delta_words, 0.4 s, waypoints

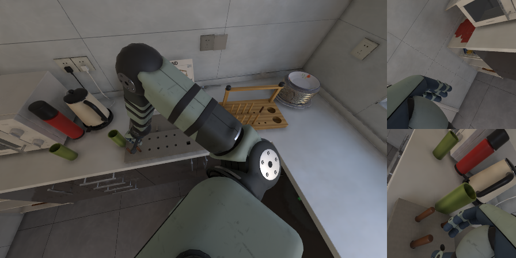R -292 595 309, 1 100 -1, -92 1 40, 31, tips 13 18 104, 20 61 105, 6 61 106, -8 34 55. L -570 347 -170, 0 100 0, 99 0 -12, 81, tips 13 10 103, 18 -89 104, 3 -89 105, -11 -90 102. Base. Head -48 56. Camera 1501, 0 83 55, 100 0 0

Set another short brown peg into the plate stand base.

R left 9 down 11 near 7 ccw 2 close 1t500501500i500500500m500500500r500500500 L right 0 tipaway 0 B500500500 E501500
